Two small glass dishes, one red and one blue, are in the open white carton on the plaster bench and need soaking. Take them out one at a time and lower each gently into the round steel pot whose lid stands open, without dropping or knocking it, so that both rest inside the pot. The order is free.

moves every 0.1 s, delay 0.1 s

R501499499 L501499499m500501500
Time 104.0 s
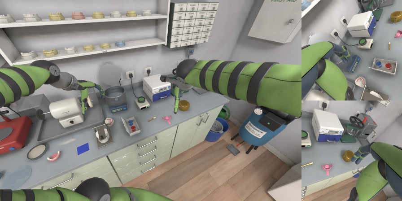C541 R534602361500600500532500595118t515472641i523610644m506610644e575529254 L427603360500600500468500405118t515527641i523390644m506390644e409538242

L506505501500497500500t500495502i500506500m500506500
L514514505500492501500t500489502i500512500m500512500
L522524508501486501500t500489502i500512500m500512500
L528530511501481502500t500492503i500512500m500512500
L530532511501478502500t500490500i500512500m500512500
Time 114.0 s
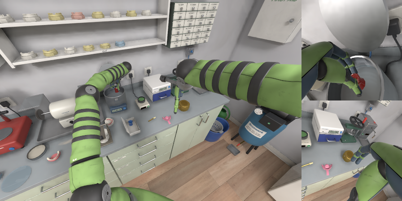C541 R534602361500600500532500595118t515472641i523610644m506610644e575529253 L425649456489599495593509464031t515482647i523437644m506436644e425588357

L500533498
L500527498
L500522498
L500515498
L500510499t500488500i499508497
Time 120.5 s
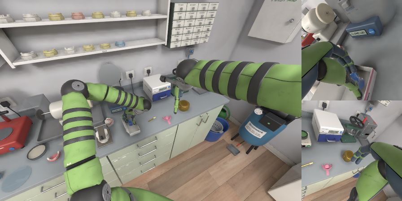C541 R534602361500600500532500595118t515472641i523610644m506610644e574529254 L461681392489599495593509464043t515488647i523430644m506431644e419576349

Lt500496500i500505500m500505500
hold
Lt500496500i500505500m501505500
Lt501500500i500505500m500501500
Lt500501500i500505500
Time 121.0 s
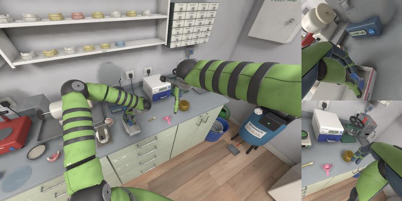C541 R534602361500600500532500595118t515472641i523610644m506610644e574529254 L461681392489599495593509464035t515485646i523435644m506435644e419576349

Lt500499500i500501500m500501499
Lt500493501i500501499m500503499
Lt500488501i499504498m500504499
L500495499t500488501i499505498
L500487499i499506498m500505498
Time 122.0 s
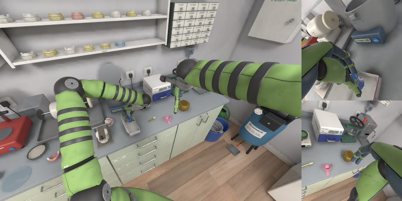C541 R534602361500600500532500595118t515472641i523610644m506610644e574528254 L460668394489599495593509464031t515483647i523437644m506436644e418571345

L476449531t501489501
L471454536
L469456539
L468458541
L467461542e496501498
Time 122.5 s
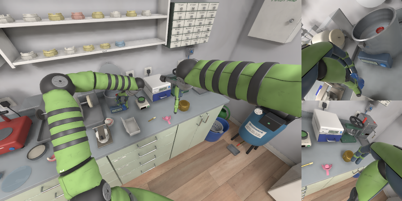C541 R534602361500600500532500595118t515472641i523610644m506610644e574529254 L450649407489599495593509464031t515482647i523437644m506436644e415563337

L465466545e496507504
L463474547
L461482549
L460490550
L461495550
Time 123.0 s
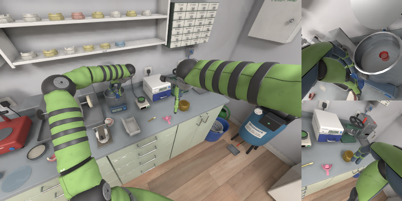C541 R534602361500600500532500595118t515472641i523610644m506610644e574529254 L435637427489599494593508464031t515482647i523437644m506436644e414565339

L463501547e504529523
L469507540
L477515529
L486516517
L494510508
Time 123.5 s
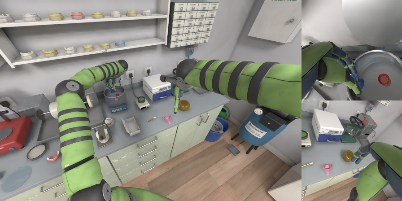C541 R534602361500600500532500595118t515472641i523610644m506610644e575528253 L422640443489599494593508464031t515482647i523437644m506436644e416575346

hold
L500500500
hold
hold
L501510498
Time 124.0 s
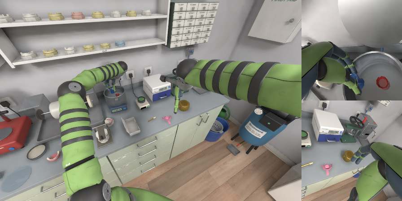C541 R534602361500600500532500595118t515472641i523610644m506610644e575529253 L420642445489599495593509464031t515482647i523437644m506436644e416577348

L501521498
L501532498
L501537498e495517507
L501537498
L501534498
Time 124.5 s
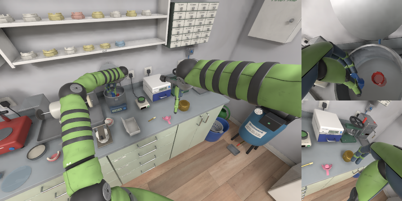C541 R534602361500600500532500595118t515472641i523610644m506610644e575528254 L421652445489599495593509464031t515482647i523437644m506436644e415580349

L501528498
L501522498
L500515498
L500510498
L501505499
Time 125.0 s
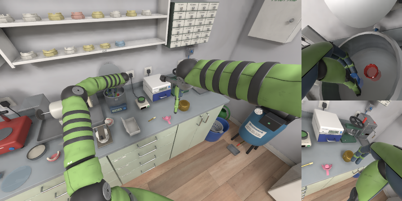C541 R534602361500600500532500595118t515472641i523610644m506610644e575529253 L421663445489599495593509464031t515482647i523437644m506436644e414585351

hold
L501500499
hold
hold
Li499506498
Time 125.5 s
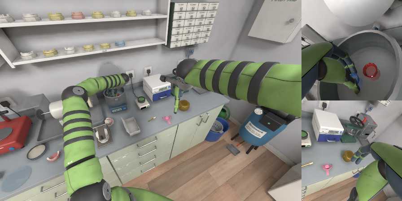C541 R534602361500600500532500595118t515472641i523610644m506610644e575529254 L421664445488599495593509464031t515482647i523437644m506436644e414586352

L501499499t500496500i500501499m500501499
Lt500503500i500496500m500496500
Lt500506499i500494500m500495500
Lt500506499i500494500m500496500
Li500497500
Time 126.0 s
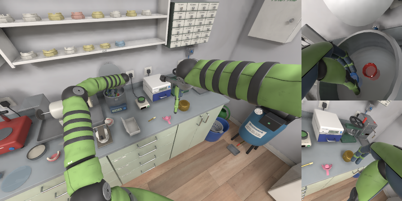C541 R534602361500600500532500595118t515472641i523610644m506610644e575529254 L421664445489599495593509464039t515486647i523432643m506431644e414586351

Lt500501500
hold
hold
hold
L501498498
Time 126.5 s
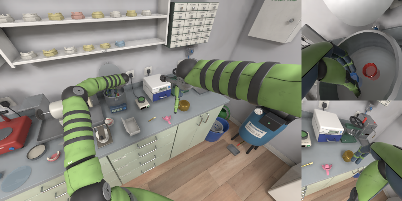C541 R534602361500600500532500595118t515472641i523610644m506610644e575529254 L421664445489599495593509464043t515488646i523430643m506430644e414586351

hold
hold
hold
L501486499t500503500i500497500m500497500
L501473499t500509499i500492500m500491500
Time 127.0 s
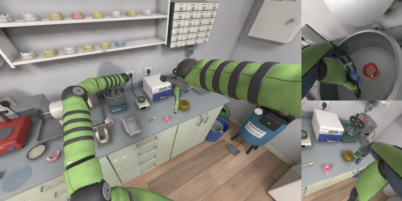C541 R534602361500600500532500595118t515472641i523610644m506610644e575529254 L421664445489599495593509464043t515488646i523430643m506430644e414586351

L501455499t500514498i500487500m500487500e502485494
L501444498t500517497i500484500m500484500e503481492
L500436495t500517498i500483500m500483500e504477490
L502433491t500516500i500482500m500482500e505474487
L503434481t501516499i500482500m500483500e502469481
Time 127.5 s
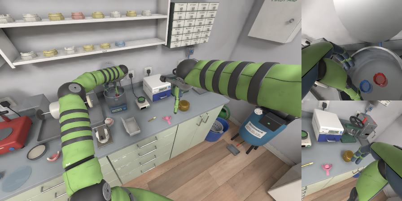C541 R534602361500600500532500595118t515472641i523610644m506610644e575528253 L421645444489599495593509464086t515509644i523409644m506408644e415579349

L505437471t500518496i500484500m500484500e498465475
L507444462t500512496e495463470
L507451458
L507460460
L507469465
